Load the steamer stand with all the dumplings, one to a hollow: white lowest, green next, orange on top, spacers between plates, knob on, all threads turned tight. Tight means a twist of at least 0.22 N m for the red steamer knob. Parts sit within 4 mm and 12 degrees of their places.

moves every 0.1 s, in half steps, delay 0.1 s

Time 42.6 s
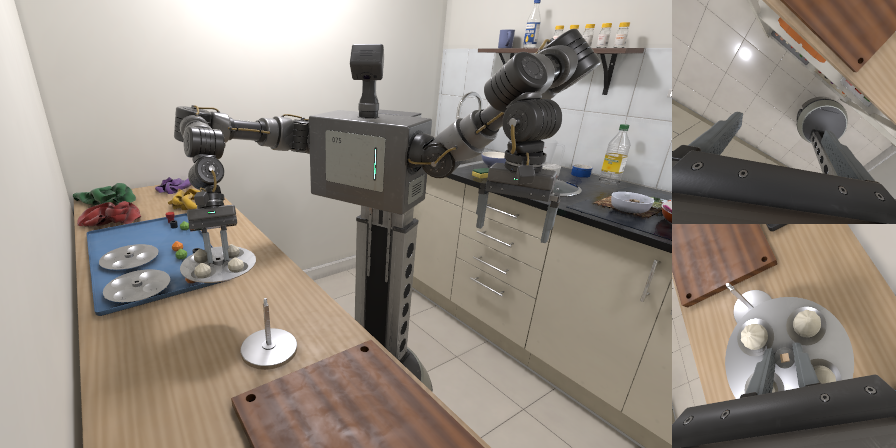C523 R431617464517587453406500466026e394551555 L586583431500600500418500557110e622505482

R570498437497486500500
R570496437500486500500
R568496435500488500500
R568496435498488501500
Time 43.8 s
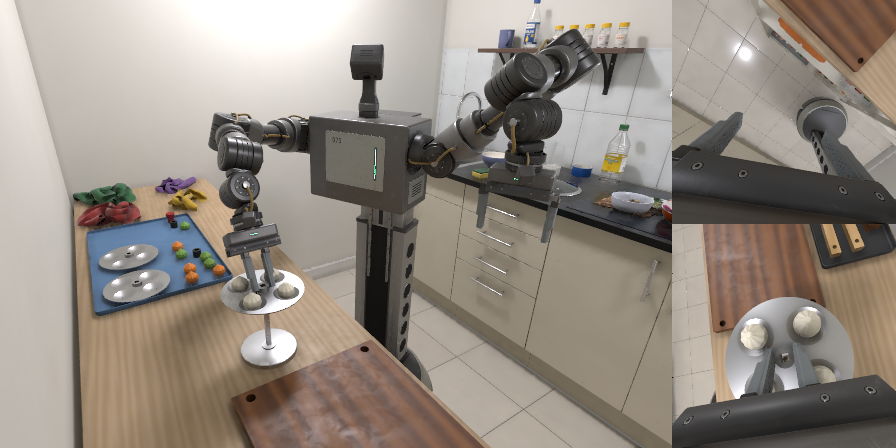C523 R461617435525587457414500449026e428552526 L586583431500600500418500557110e622505482

hold
R501500504
R503504510500502500500
R502512509
R501520504
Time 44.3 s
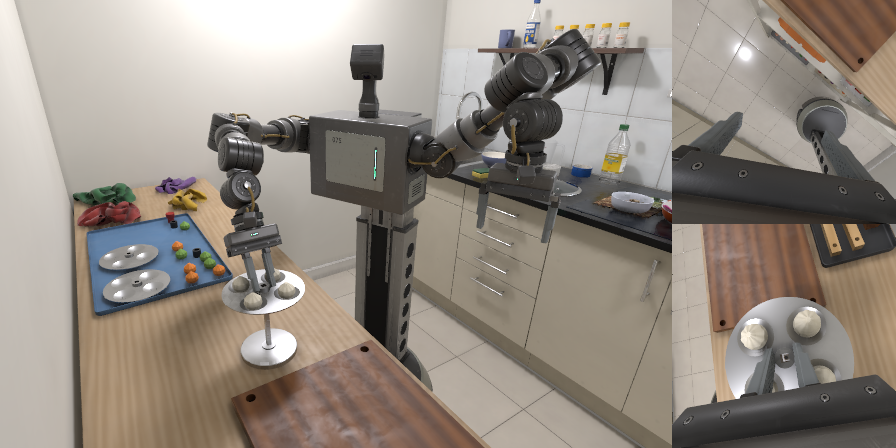C523 R461618436525587457414500449026e427552526 L586583431500600500418500557110e622505482

R498530501
R500538500
R500556500
R501572502
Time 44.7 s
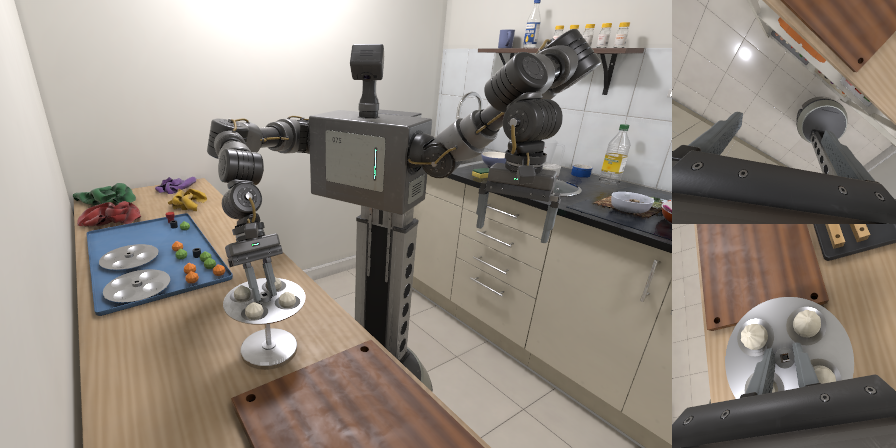C523 R461625436525587457414500449026e426556526 L586583431500600500418500557110e622505482

R498582501
R498580501
R500582503
R500578503
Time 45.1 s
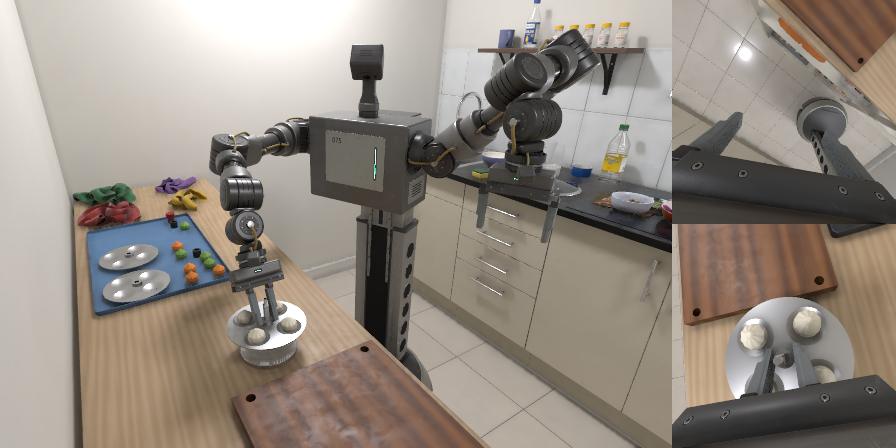C523 R461642436525587457414500449026e426566524 L586583431500600500418500557110e623505482

R500552503
R500524500500500500510
R500504500
hold
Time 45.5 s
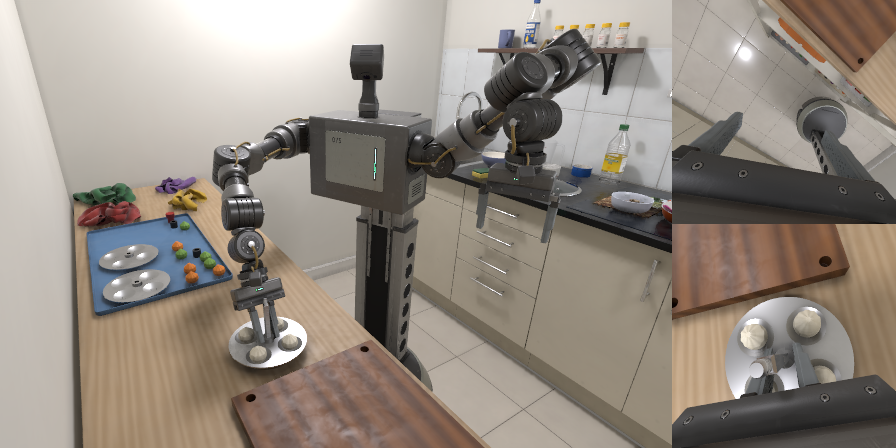C523 R461652436525587457414500449028e427574524 L586583431500600500418500557110e622505482

hold
R498496501
R500474500
R500444500500500500504
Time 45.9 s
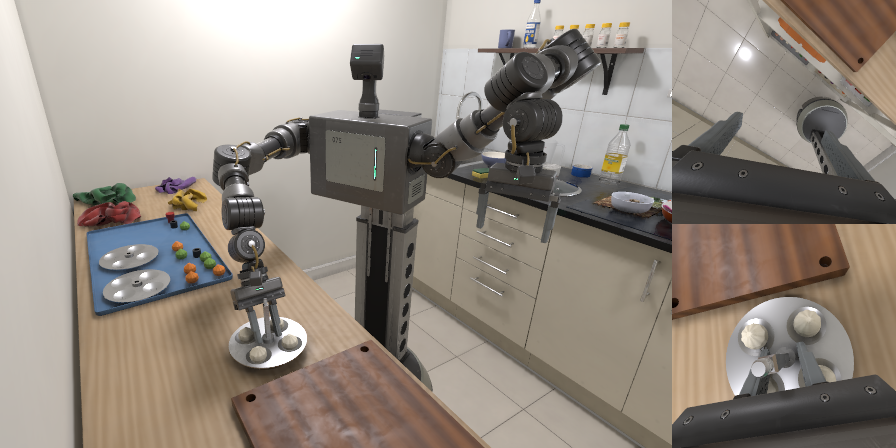C523 R461650436525587457414500449036e427573524 L586583431500600500418500557110e622506482

R501412502
R500392503
R498382504
R492388509
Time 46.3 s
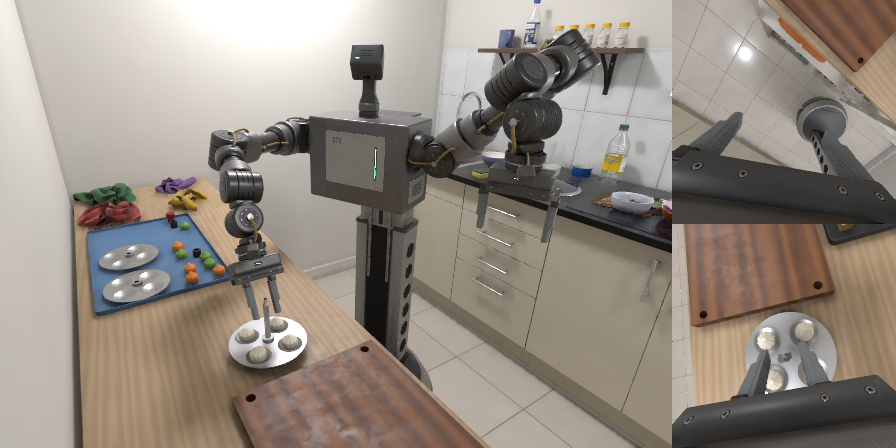C523 R461632436525587457414500449040e426564525 L586583431500600500418500557110e622505482

R474426540502504499500
R449466574500506500503e415466561
R432490593500508500500e398486575
R429500599502508499500e403492581
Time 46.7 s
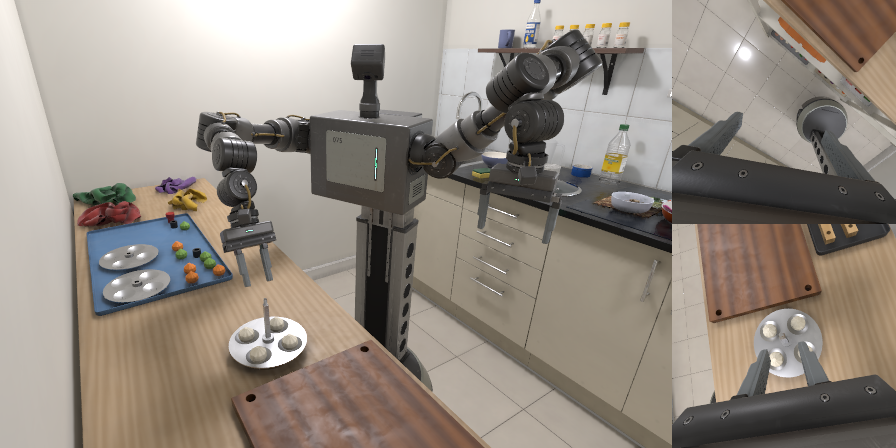C523 R455619446523587456412499452043e417552532 L586584431500600500418500557110e622506482

R431504599502510499500e410502583
R434506599500510500500e417502588
R436508598500508500500
R436510598502508499500
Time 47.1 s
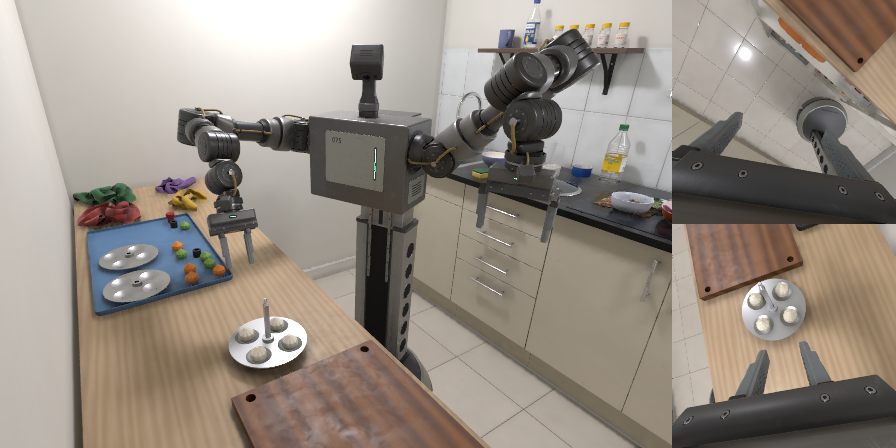C523 R441619467521586454409499458043e398552549 L586583431500600500418500557110e622505482

R433514598502508499500
R433516598502508499497
R433518598502510499497
R435518596501510502497
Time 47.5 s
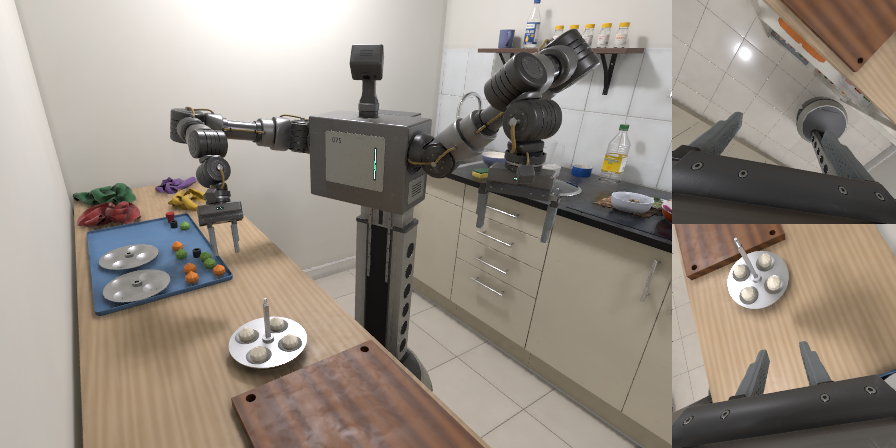C523 R427622487518586453407500464041e385554569 L586583431500600500418500557110e622506482

R435518596501508502500
R435518596500508500500e470514614
R435520596502508499500e477512616
R435520596502510499500
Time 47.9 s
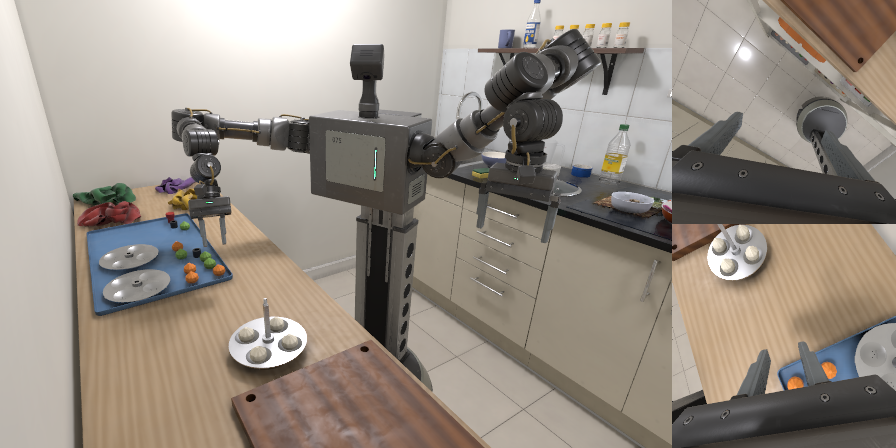C523 R413626507515586452405500470040e377558592 L586583431500600500418500557110e622506482

R435518596500510500500
R435518596500508500500
R436520595501508502500
R436520595503508500500
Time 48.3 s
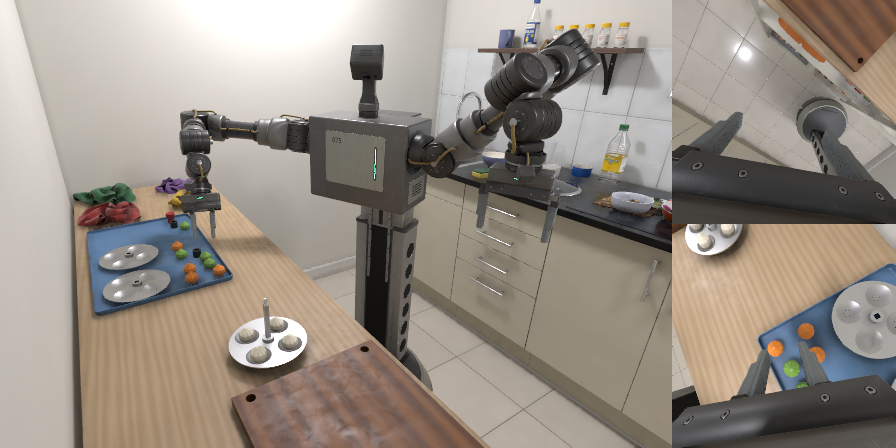C523 R398630529511586451403500477040e376563623 L586583431500600500418500557110e622506482

R436520595502510499500
R433518595500510500500
R433518595500508500500
R436518595500508500500
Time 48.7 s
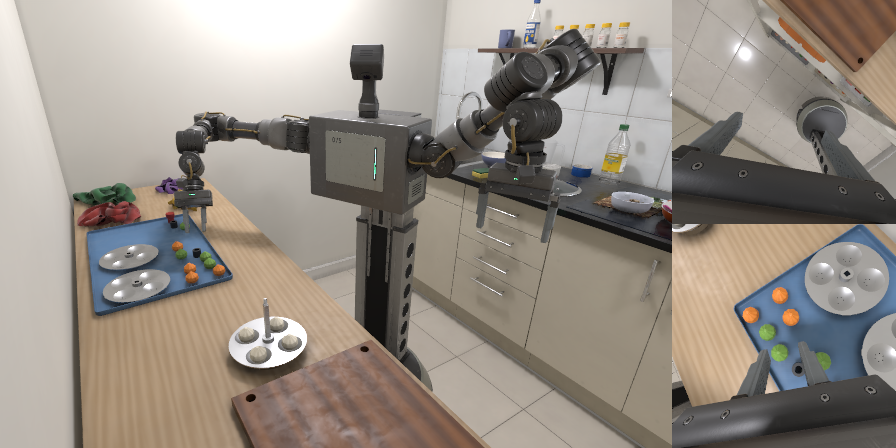C523 R384634549509586451401500483040e382568645 L586583431500600500418500557110e622506482

R436518595500510500500
R435518594501510502497
R435518594501508502500
R435518596500508500500
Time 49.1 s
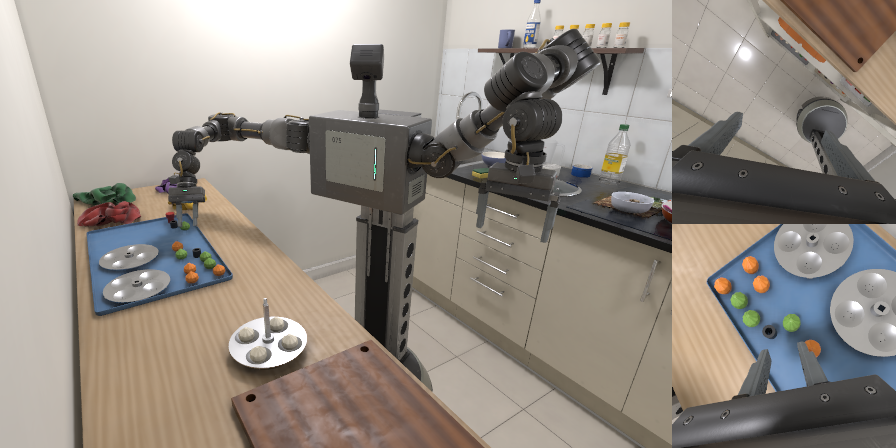C523 R373638567505587450401500489037e388570658 L586583431500600500418500557110e622506482

R435518596500510500500e535516549
R435520596500510500500
R435518594500510500500
R435520596503510500500
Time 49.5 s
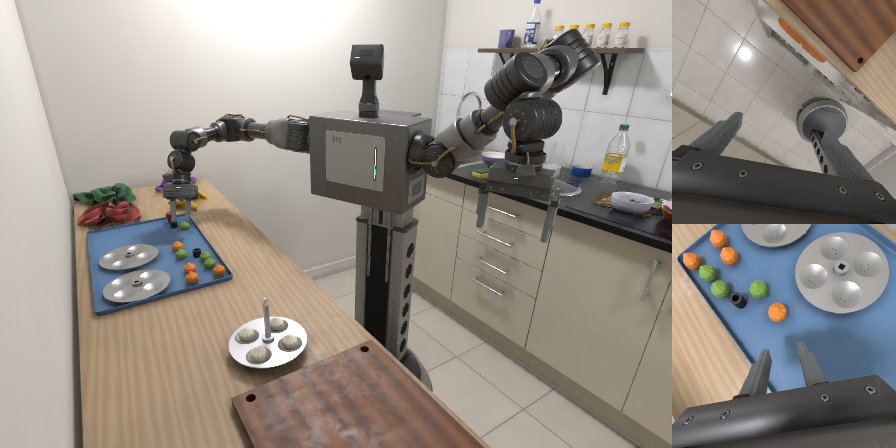C523 R359641587503586449400500495037e395573668 L586583431500600500418500557110e623505482

R435518594501508502500
R436518592501508502500
R446516579500508500500e501504504
R458512562500506500500
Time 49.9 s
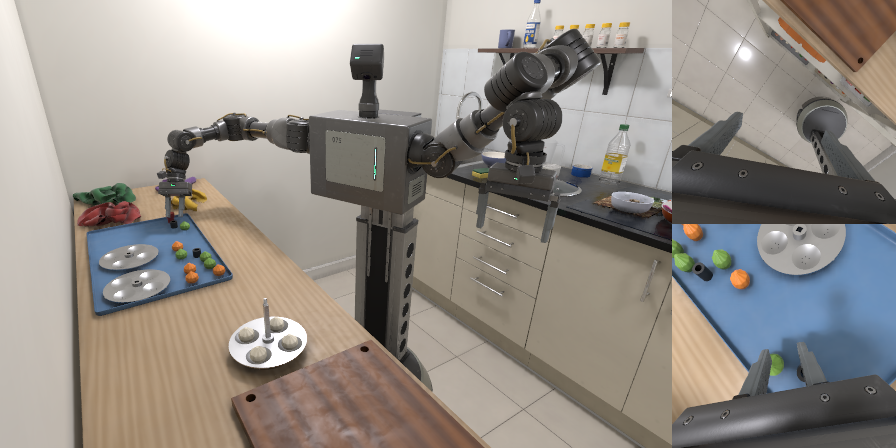C523 R346645606499587450400500502037e399573672 L586583431500600500418500557110e623505482

R476506533
hold
hold
hold
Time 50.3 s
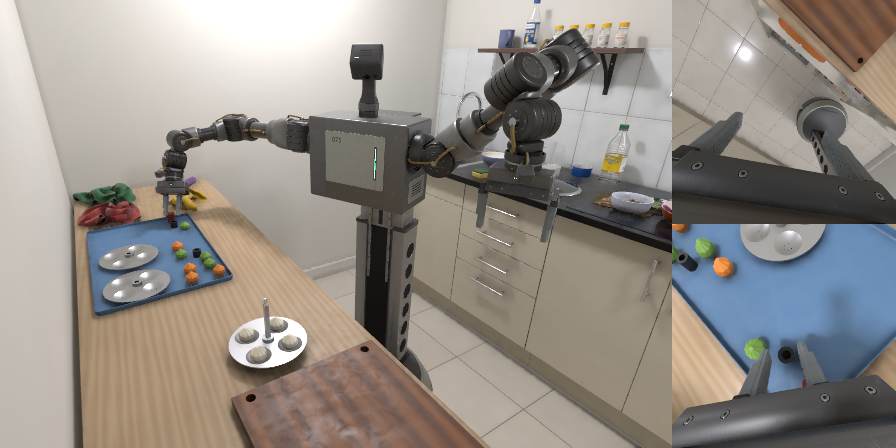C523 R342646613499586450400500503037e399573672 L586583431500600500418500557110e623505482

hold
hold
R501518502500502500497
R501538502
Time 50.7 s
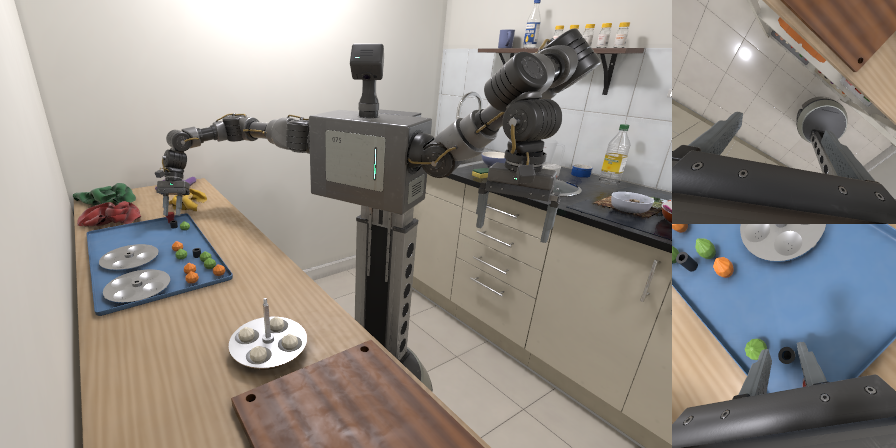C523 R342647612498586450400500503037e399573672 L586583431500600500418500557110e623505482

R501546502500500500500
R500542500
R500526500
R500510500
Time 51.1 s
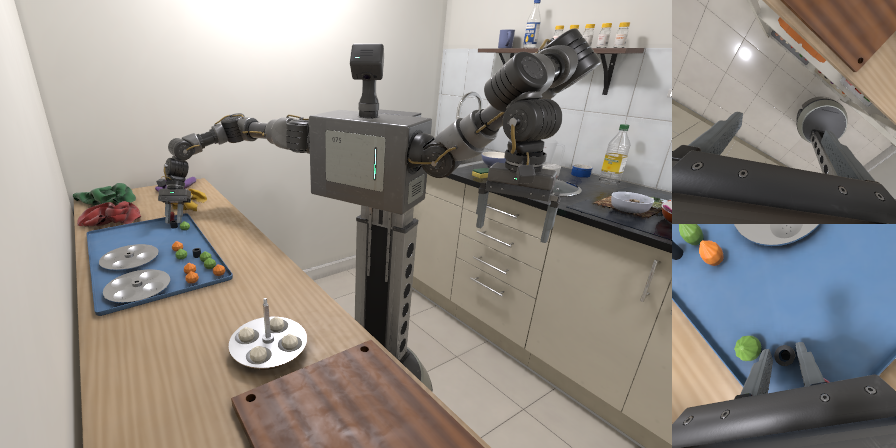C523 R342656613498586450400500504034e398573671 L586583431500600500418500557110e623505482

hold
R500500500500500500494
hold
hold
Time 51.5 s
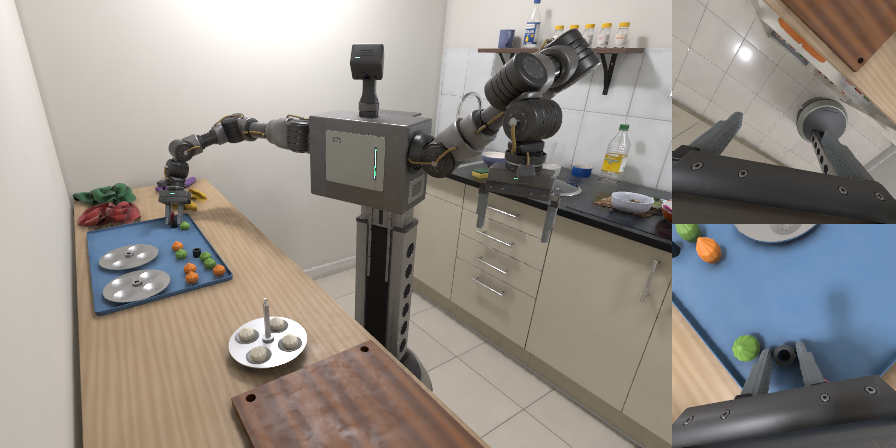C523 R342656613498586450400500504034e398573671 L586583431500600500418500557110e623505482

R500500500500500500494
R501498502500500500494
hold
R500494500
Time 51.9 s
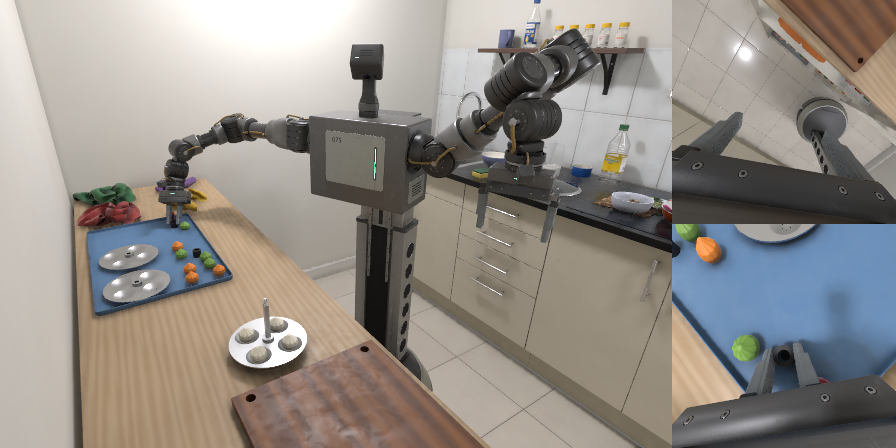C523 R342656613498586450400500504026e398573671 L586583431500600500418500557110e623505482

R500472500500500500494
R503448495
R518434472
R536434446e509506508
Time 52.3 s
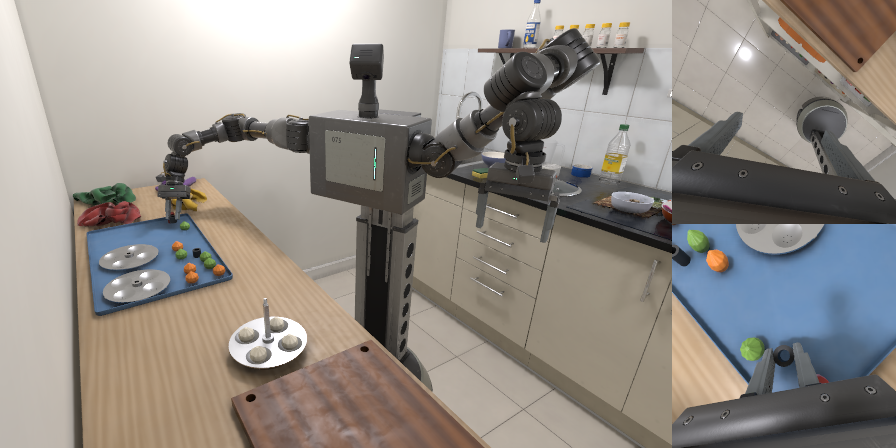C523 R342649612498586450400500504026e399573672 L586583431500600500418500557110e622505482

R551452424
R561470407
R566482401
R567484400
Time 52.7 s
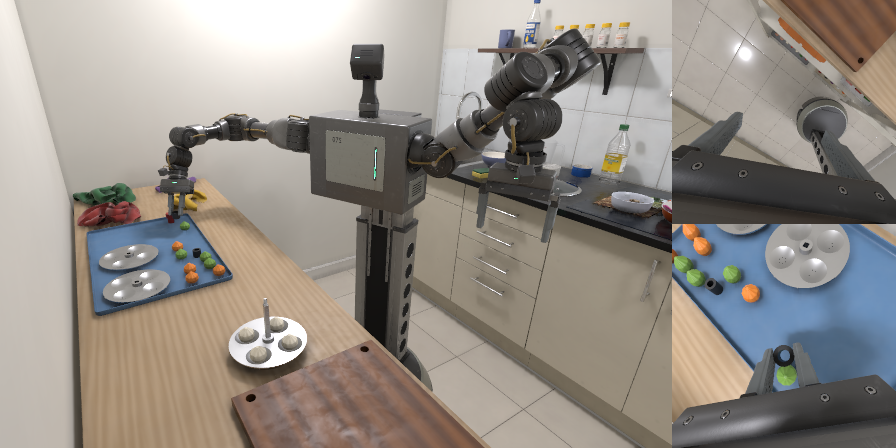C523 R353640595498587450400500504026e399574673 L586583431500600500418500557110e622505482

R567484402500500500500
R565484404
R565482404
R565482404
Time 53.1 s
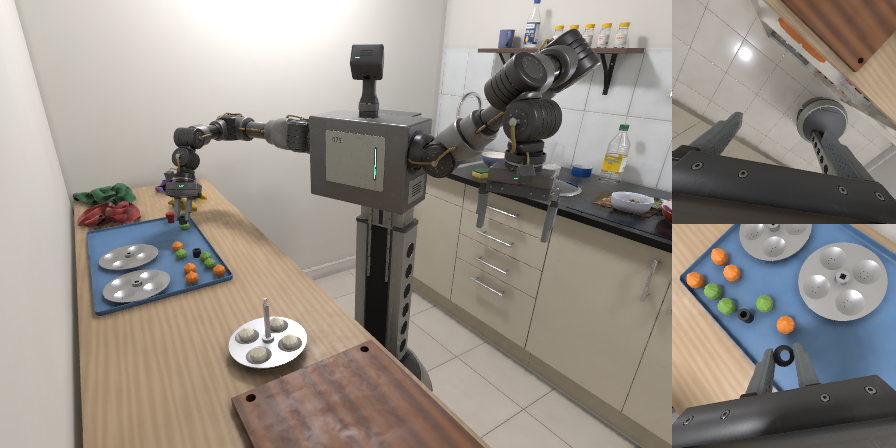C523 R369636572498587450400500504026e392571664 L586583431500600500418500557110e622505482

R565484404
R567484402
R566482401
R565482404e461472400
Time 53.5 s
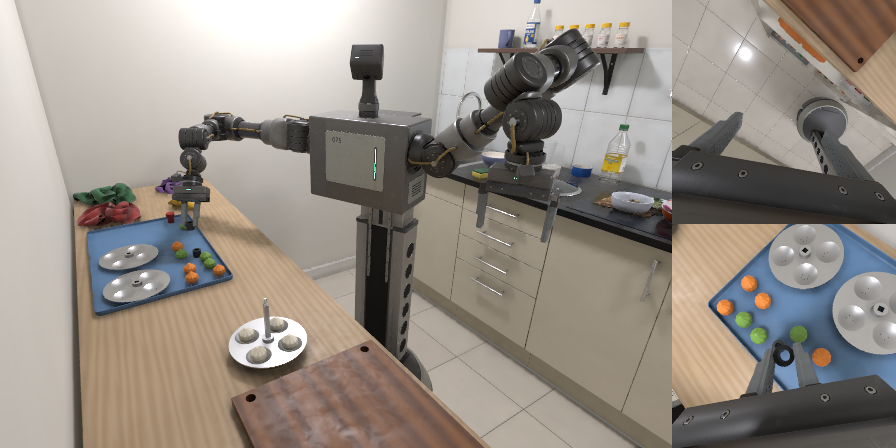C523 R382633552498587450400500504026e383568647 L586583431500600500418500557110e622505482

R565484404
R564482402
R567484402
R565482404
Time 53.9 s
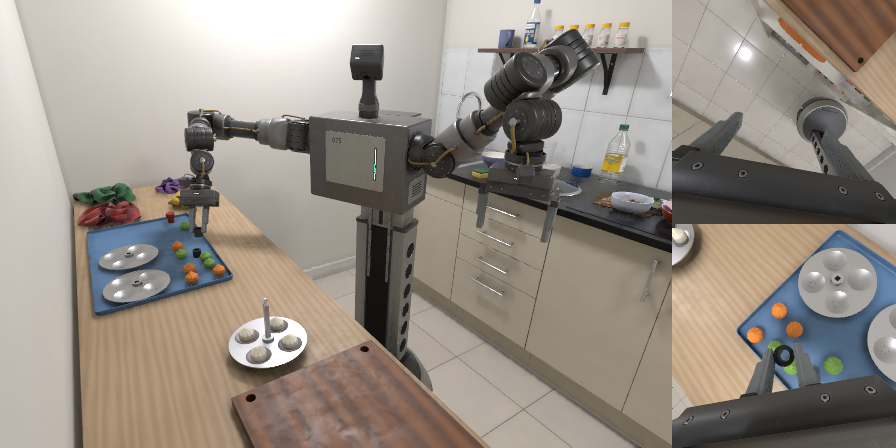C523 R394630534498587450400500504026e377563630 L586583431500600500418500557110e622506482

R567482402
R565484404e504470371
R564482402e516468369
R565482404e525468374
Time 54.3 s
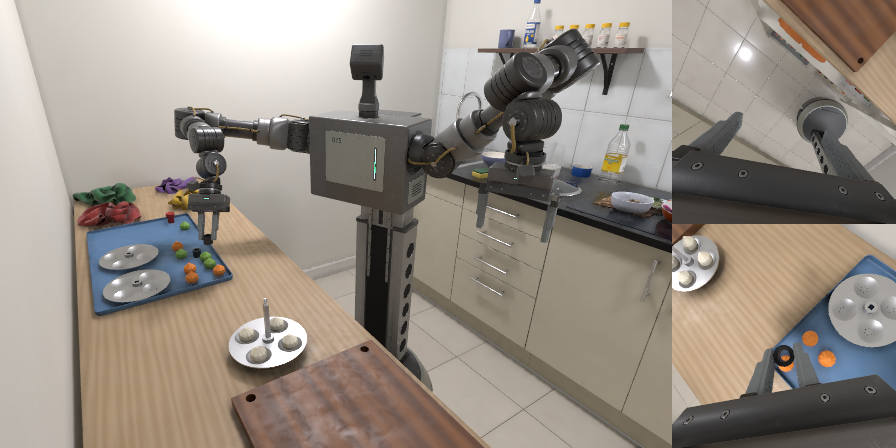C523 R408626514498587450400500504026e376558602 L586583431500600500418500557110e622505482

R567482402
R565482404
R567482402
R565484404
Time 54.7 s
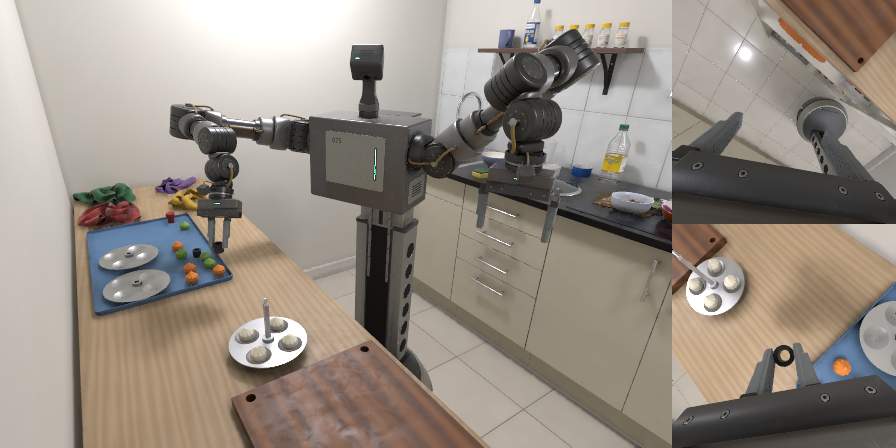C523 R423622491498587451400500504026e385551570 L586583431500600500418500557110e622506482

R565484404
R565486404
R565488404e571488410
R567490402e576488416
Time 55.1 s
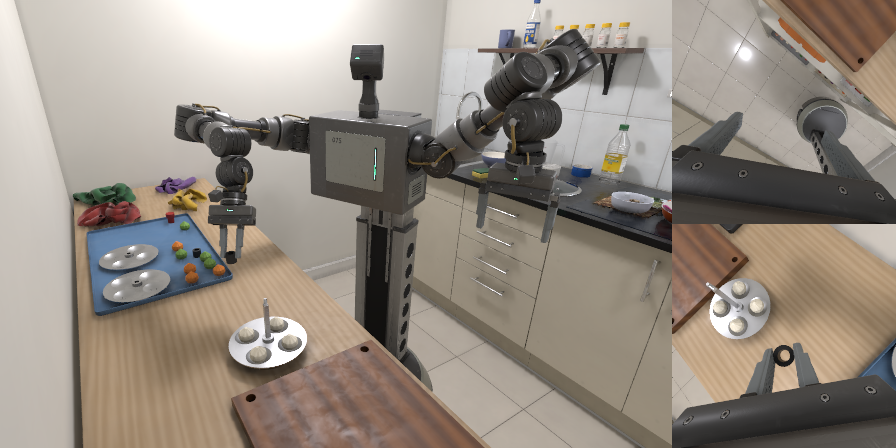C523 R437620471498587451400500504026e398549550 L586583431500600500418500557110e622505482

R567492402
R564496402
R564498402
R564498405
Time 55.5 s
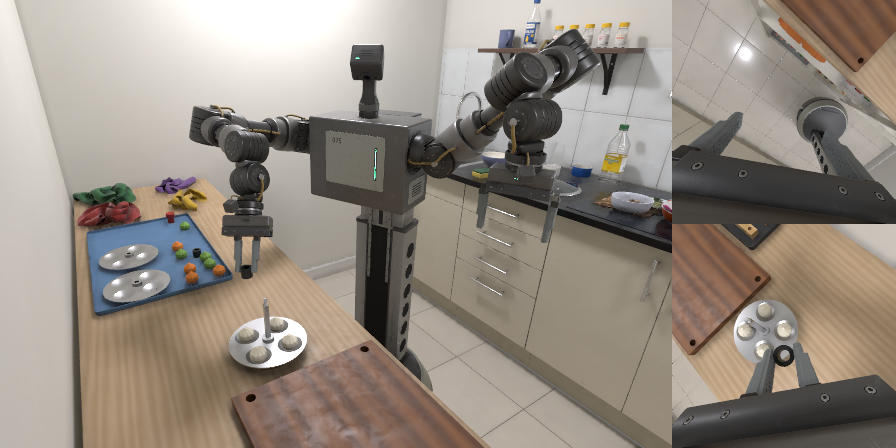C523 R449619453498587451400500504026e411548537 L586583431500600500418500557110e622506482

R553498420
R540500438
R521500466
R507500489
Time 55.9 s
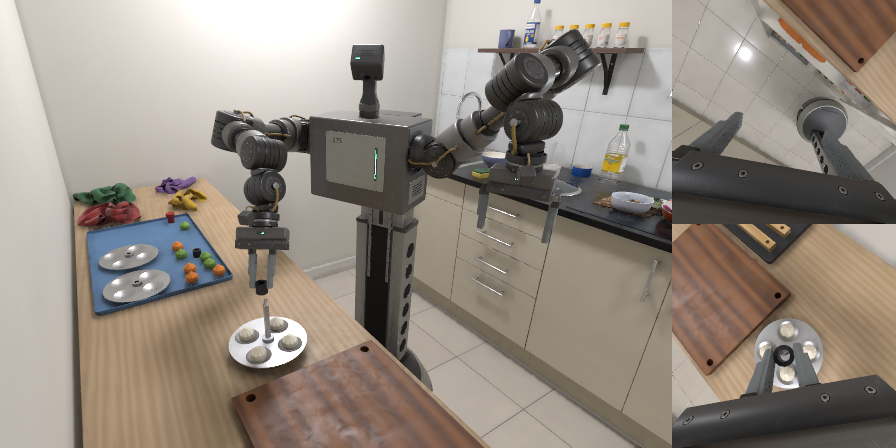C523 R460619437498587451400500504026e432550524 L586583431500600500418500557110e622506482

hold
hold
hold
hold
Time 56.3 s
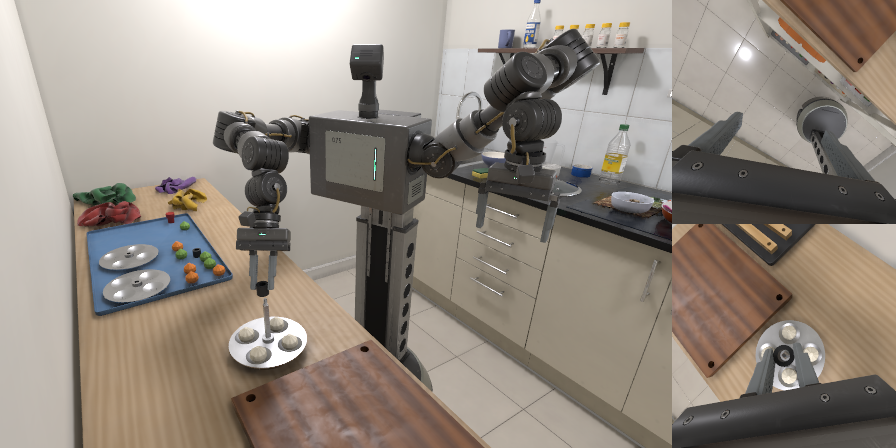C523 R459619437498587450400500504026e432550524 L586583431500600500418500557110e622506482

R503502500
R506506501
R504514502
R501522502
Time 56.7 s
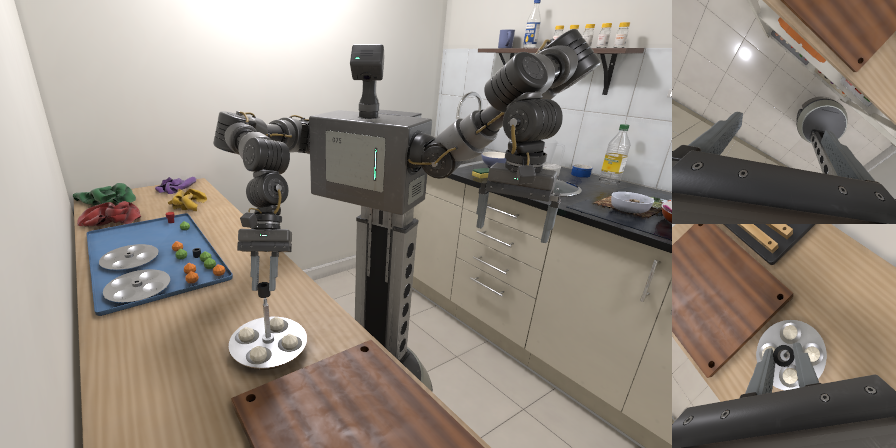C523 R460620437498587450400500504026e432551524 L586583431500600500418500557110e622506482

R500530500
R499536498
R499550498
R498560501
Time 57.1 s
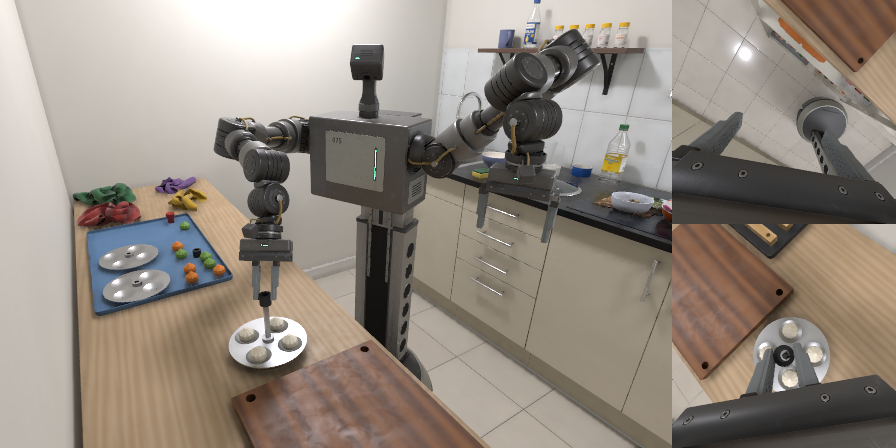C523 R460628436498587450400500504026e431556523 L586583431500600500418500557110e622506482

R500562500
R498564501
R500564500
R501560502
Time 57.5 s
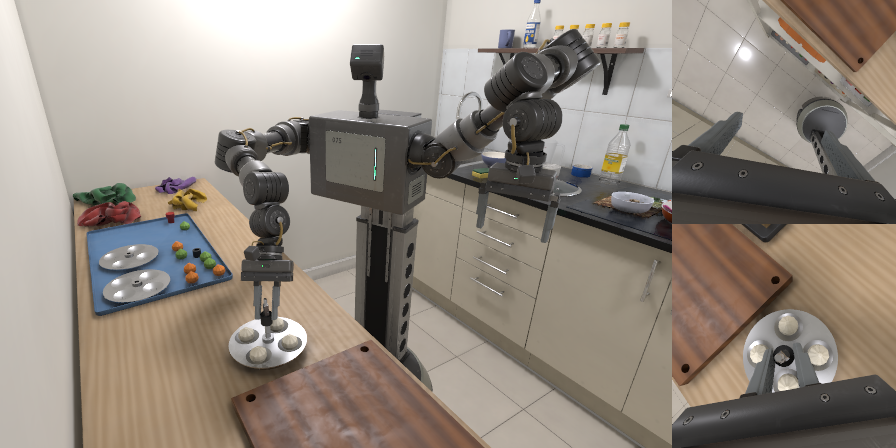C523 R460640437498587450400500504026e431563522 L586583431500600500418500557110e622506482

R500542500
R498524501500500500510
hold
hold
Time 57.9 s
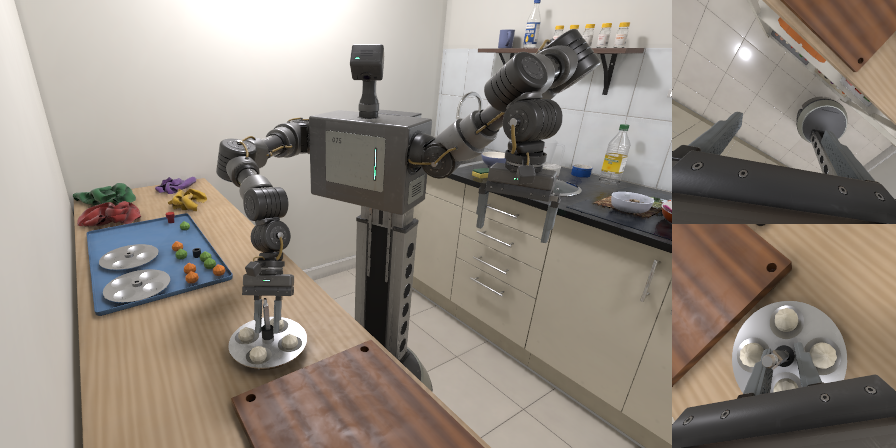C523 R460648437498587450400500504036e432569522 L586583431500600500418500557110e622506482

hold
R500494500
R500474500
R501446502500500500504
R501416502
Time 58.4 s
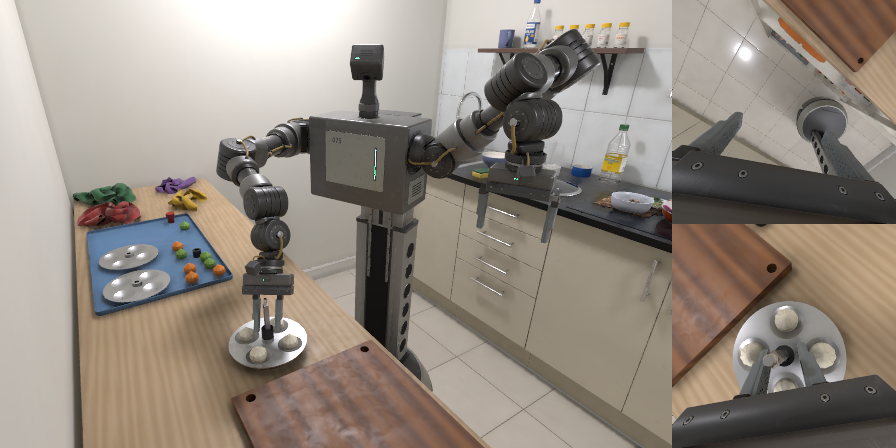C523 R460646437498587450400500504036e431568522 L586583431500600500418500557110e622506482

R497396503500500500506
R492394512
R482406525503500500500e481430521
R465444555506500501500e454448533
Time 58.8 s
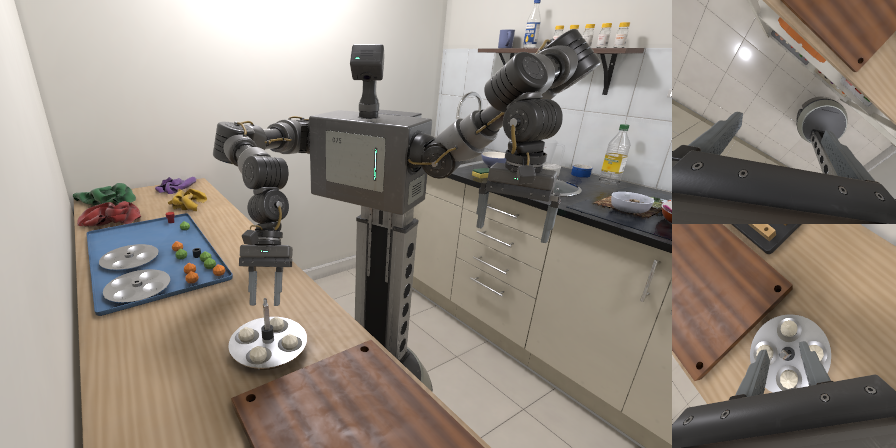C523 R460626437498587450400500504042e430556524 L586583431500600500418500557110e622506482

R446478582508502501500
R436502598510502499500
R434506599510502499500
R436510598510502499500
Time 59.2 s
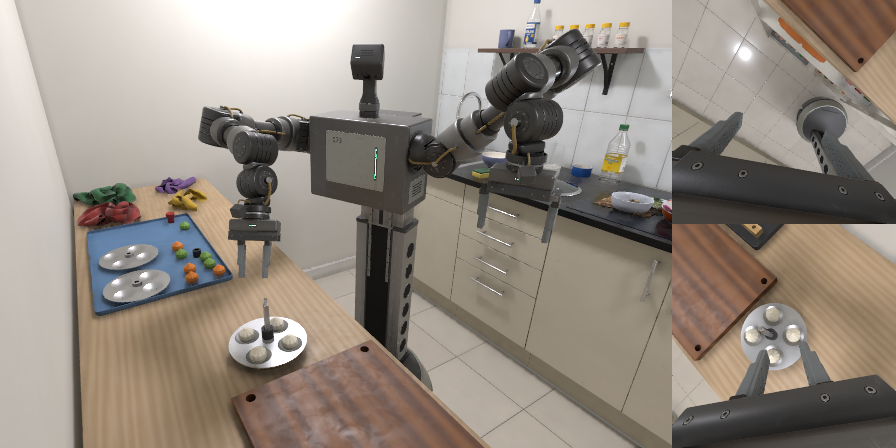C523 R451619452497589454400500505042e417548533 L586583431500600500418500557110e623505482

R437512597510502499500
R439518595512500498500
R439524595512500498500
R437532597510502499500e438508573
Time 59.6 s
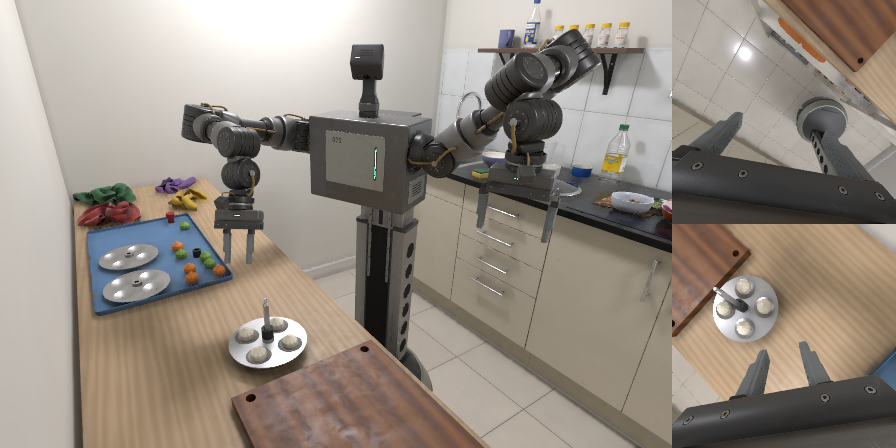C523 R438621472498592460400500506042e402548546 L586583431500600500418500557110e623505482

R439536595510502499500
R440540594510502499500
R442542593510502499500
R444544591510502499500
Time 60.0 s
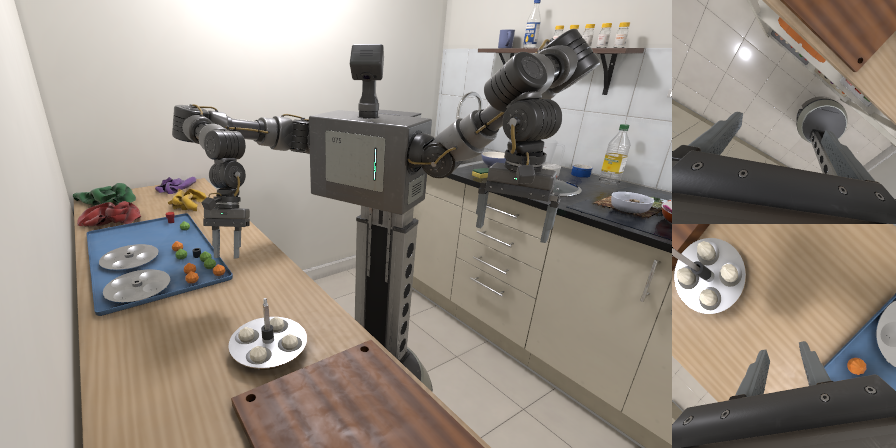C523 R425628492497594466400500507042e390551561 L586583431500600500418500557110e622506482

R444542589509500498500
R441542591509500498500
R441542591510502499500e467520585
R442542590510502499500
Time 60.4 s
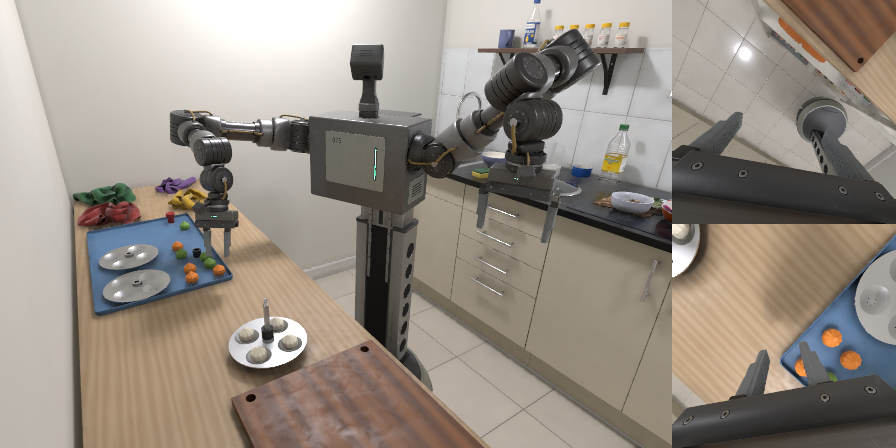C523 R413637511498596472400500507042e380557578 L586583431500600500418500557110e622506482

R445540587508502501500
R453536575507502499500
R464528556506500501500
R480514529503500500500
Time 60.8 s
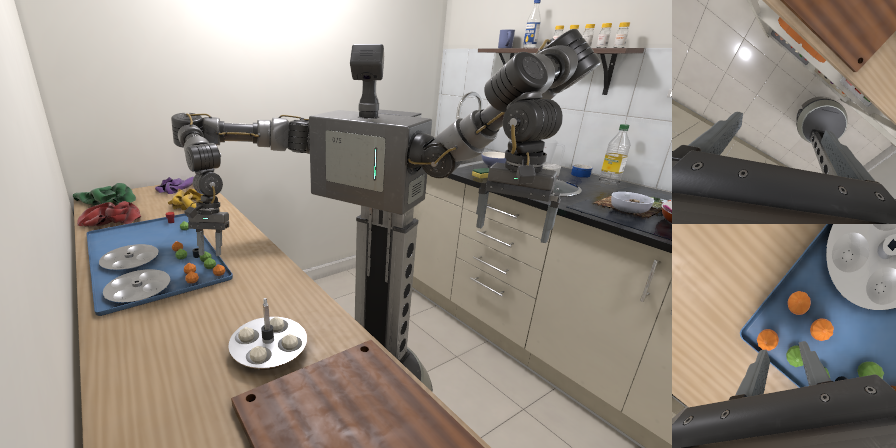C523 R402645528498597478400500509042e376562595 L586583431500600500418500557110e622506482

R493504511503500500500
hold
hold
R501518502
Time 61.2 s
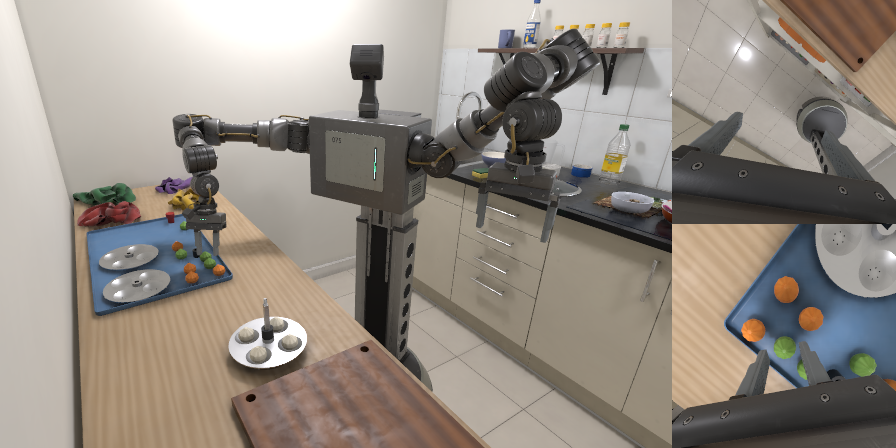C523 R399647532498598479400500509042e375563599 L586583431500600500418500557110e622506482

R500536503
R500546503
R500542500
R503526500
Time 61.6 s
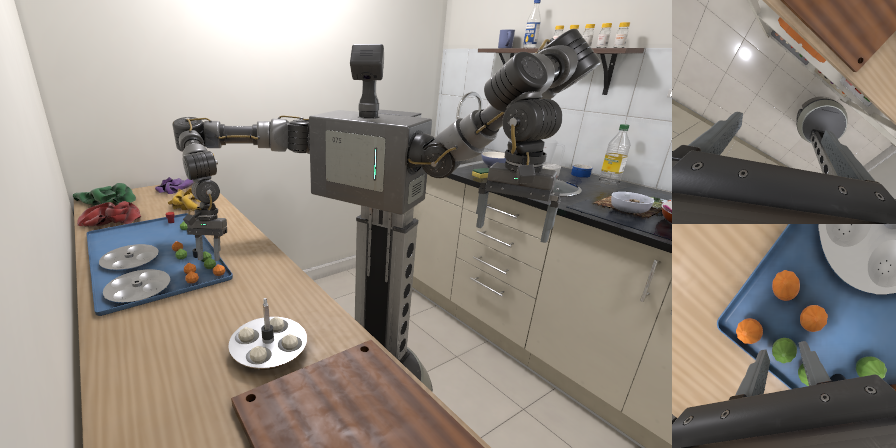C523 R400653533498598480400500509042e375567598 L586583431500600500418500557110e622506482

R503510500
hold
R498500501500500500497
hold
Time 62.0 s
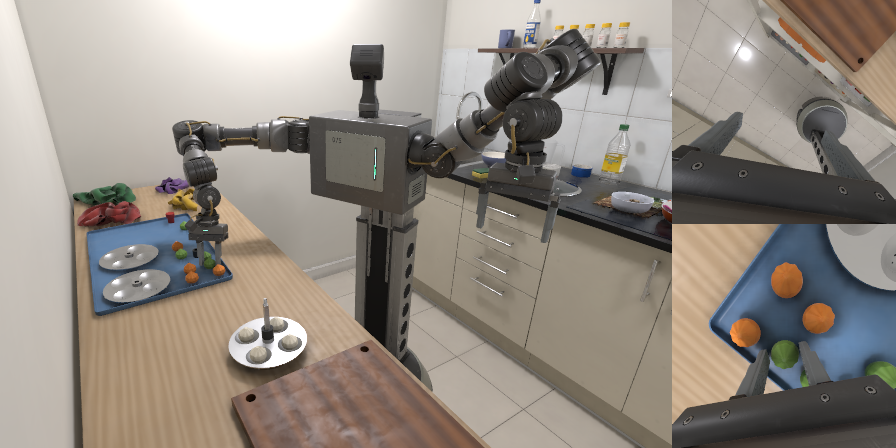C523 R400657533498598480400500509042e375569598 L586583431500600500418500557110e622506482

R500500500500500500497
hold
R500498500500500500497
hold
